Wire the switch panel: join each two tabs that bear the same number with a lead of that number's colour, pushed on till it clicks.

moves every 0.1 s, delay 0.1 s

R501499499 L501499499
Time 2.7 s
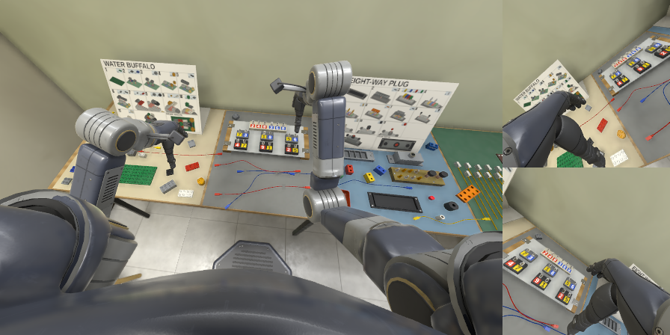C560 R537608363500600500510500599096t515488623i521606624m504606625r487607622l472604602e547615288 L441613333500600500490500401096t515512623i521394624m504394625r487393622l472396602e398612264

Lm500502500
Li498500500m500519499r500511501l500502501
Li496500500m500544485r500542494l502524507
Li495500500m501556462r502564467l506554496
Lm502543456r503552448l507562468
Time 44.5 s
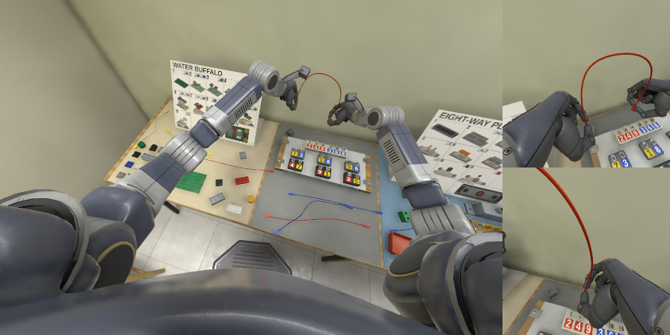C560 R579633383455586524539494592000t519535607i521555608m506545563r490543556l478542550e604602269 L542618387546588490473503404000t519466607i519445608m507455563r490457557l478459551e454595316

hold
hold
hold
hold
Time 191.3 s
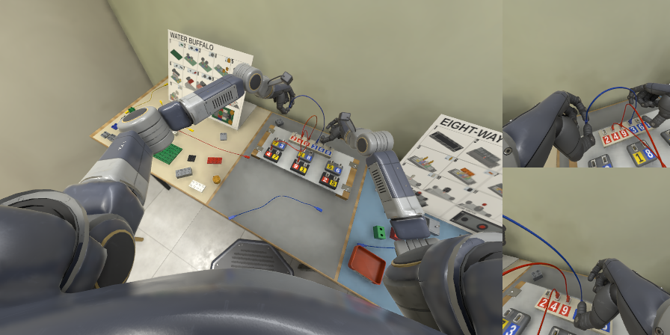C560 R573636370453582533552495585031t516516610i516579612m506543573r490541564l478540557e598614254 L535619383545588482454506411000t519465606i521445608m507455563r490457556l478458551e436581322

R502463497t501503496i501497496r500499502l501499502e514486508 L499499498
R503467496t501505496i501495496e514485507 L499499493
R504472496t501509496i501492497 L499500487
R505480497t499500500i500499499 L500504482
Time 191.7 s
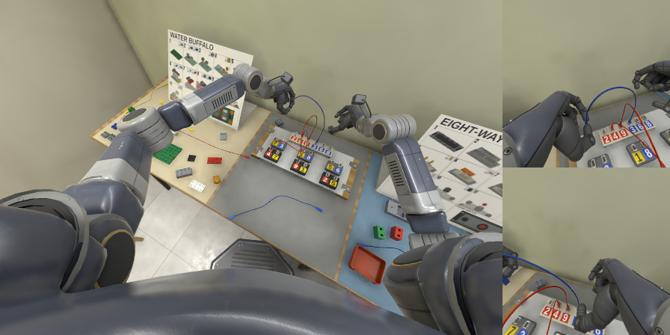C560 R575621368453582533552495586030t516516608i516578609m506543574r490540566l479539559e603608256 L535619382545588482454506411000t519465606i521445608m507455563r490457556l478458551e435581322

R504487497t500504499i501495499m500500498r500501498l500501499 L501508479499499500500e493505497
R503493497i501496500m500501500r500501500l500501500 L500516481498497499500e493507496
R503497498t501504499 L500523485498496499500
Ri500498500m500500501r500500501l501500501 L499530491497494499500
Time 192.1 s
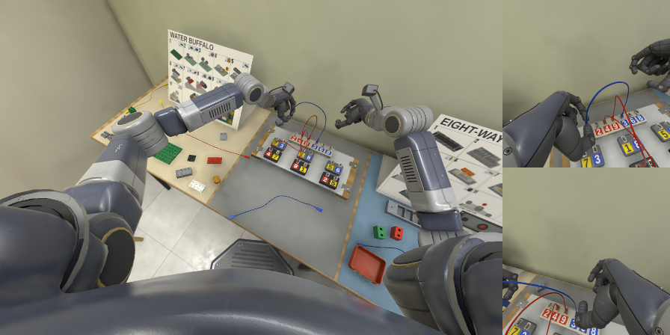C560 R577615368453582533551495586023t516520607i517572607m506543573r490541565l478539559e606606257 L536623375546587482456505410000t519465606i521445608m507455563r490457556l478458551e432583321

Rt501502500 L499534496497493499500
R500500499t500500499i500497499r500499499l500500499 L499535498497494499500
Rt500501500i500499500r500499500l500499500 L498534499497494499500e506514494
Rt500501500i500498500r500500499l500500499 L499530499497494499500e506511495
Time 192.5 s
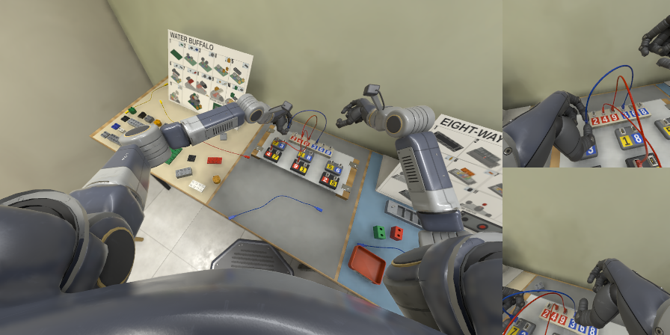C560 R578615367453582533552495586019t517523606i517569607m506544574r490540566l479539559e606606257 L536639372549585483465501406000t519465606i521445608m507455563r490457556l478458551e433592317

R500499498i500501500r500500501l501500500 L499525498498495499500e506511495
Ri500501500 L499518498498496499500
L499511499
L499505500500499500500
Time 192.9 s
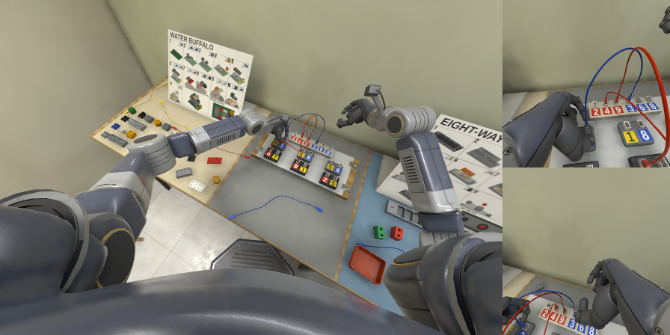C560 R578615367453582533552495586018t517524606i517569607m506544574r490540566l479539559e606606256 L536649372551584483471498404000t519465606i521445608m507455563r490457556l478458551e435595315

hold
L499499499
hold
hold
L499500499501503500500
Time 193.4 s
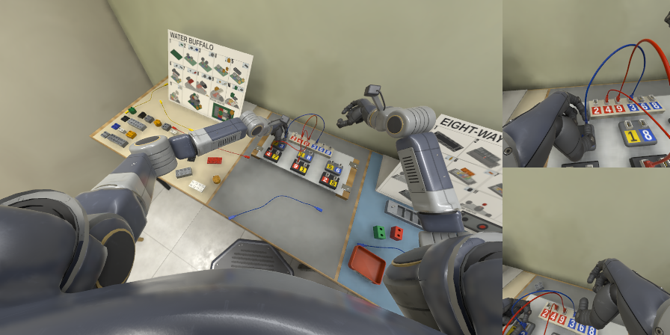C560 R578615367453582533552495586018t517524606i517570607m506544574r490540567l479539559e606606256 L536650372551584483472498404000t519465606i521445608m507455563r490457556l478458551e435596315

L499500499503506501500
L499500500504506501500
L499500501503506501500
L499500500503507501500
